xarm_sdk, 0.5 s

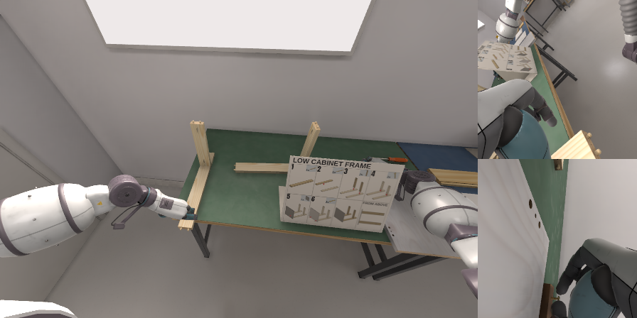R 790 -719 836, 73 -42 -54, 57 81 13, 3, tips 24 41 133, 27 75 135, 9 55 93. L 431 239 882, 26 -2 -96, 8 100 0, 48, tips 22 -11 153, 22 -105 155, 8 -54 93. Base. Head 2 46. Camera 124 3 1538, 70 3 -72, 4 -100 0
right.set_servo_cartesian([790.4, -719.5, 836.0, 166.7, 56.0, 133.9])
right.set_gripper_position(22)
right.move_thumb(24.4, 41.3, 133.1)
right.move_index(26.7, 75.0, 135.2)
right.move_middle(8.9, 54.6, 92.6)
left.set_servo_cartesian([430.9, 239.3, 882.2, -180.0, 15.3, 175.2])
left.set_gripper_position(346)
left.move_thumb(21.6, -10.8, 153.2)
left.move_index(21.8, -104.7, 154.9)
left.move_middle(8.4, -54.5, 93.1)
base.move(0.0, 0.0, 0.0)
head.move(2.1, 45.9)

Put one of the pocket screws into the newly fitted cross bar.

right.set_servo_cartesian([790.7, -719.9, 828.6, 166.8, 56.1, 133.8])
right.move_thumb(24.3, 42.0, 133.5)
right.move_index(26.6, 75.3, 135.4)
left.set_servo_cartesian([430.9, 239.2, 882.1, -179.9, 15.3, 175.2])
left.set_gripper_position(345)
left.move_thumb(21.5, -11.1, 153.3)
left.move_index(21.8, -104.9, 154.9)
left.move_middle(8.4, -54.5, 92.6)
base.move(0.0, 0.1, 0.0)
